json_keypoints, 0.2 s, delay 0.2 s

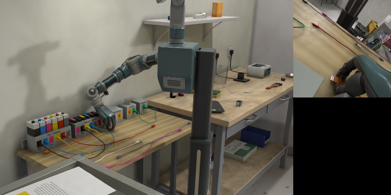R 426 -62 16, -6 -8 -99, -94 33 3, 13, tips 15 29 125, 24 56 126, 6 59 126, -10 40 66, -21 39 59. Base. Camera -288 1610 746, 28 -92 -29, -96 -29 2
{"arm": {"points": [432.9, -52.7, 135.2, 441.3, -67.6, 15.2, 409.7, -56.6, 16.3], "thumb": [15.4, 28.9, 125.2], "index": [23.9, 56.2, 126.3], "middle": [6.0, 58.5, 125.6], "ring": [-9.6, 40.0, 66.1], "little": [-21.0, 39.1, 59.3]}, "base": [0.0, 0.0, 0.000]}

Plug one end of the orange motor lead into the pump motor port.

{"arm": {"points": [432.5, -52.1, 132.9, 437.4, -65.9, 13.0, 411.0, -56.7, 14.1], "thumb": [15.5, 31.0, 124.0], "index": [23.6, 54.7, 125.9], "middle": [6.1, 54.9, 125.6], "ring": [-9.7, 40.0, 66.1], "little": [-20.8, 39.0, 59.3]}, "base": [-0.2, -0.1, 0.000]}
